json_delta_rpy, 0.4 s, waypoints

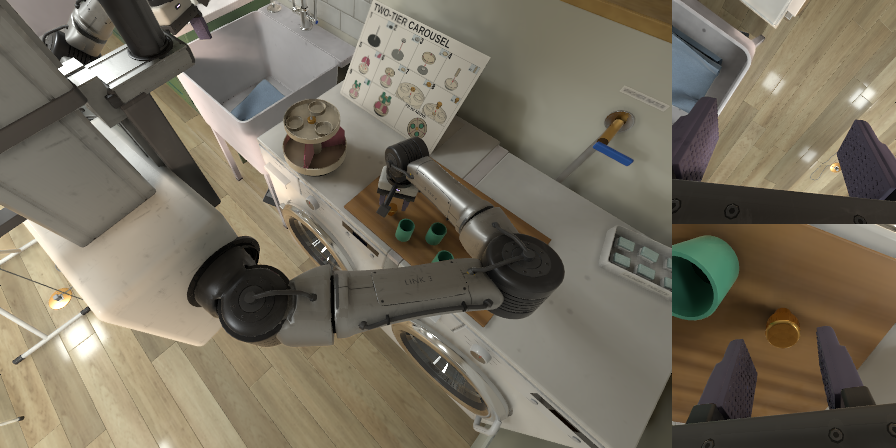R 464 -216 78, -2 0 -100, -38 92 0, 49. L 374 377 319, 7 -20 -98, -94 -34 0, 94. Base. Camera 37 -388 770, 35 31 -88, 64 -77 -2

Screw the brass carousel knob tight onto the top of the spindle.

{"right": {"position": {"x": 0.9, "y": -0.8, "z": -43.2}, "rotation": {"roll": 0.3, "pitch": -0.7, "yaw": 1.4}}, "left": {"position": {"x": 0.4, "y": 0.1, "z": 0.1}}, "base": {"forward": -0.1, "left": 0.1, "turn_left": 0.0}}
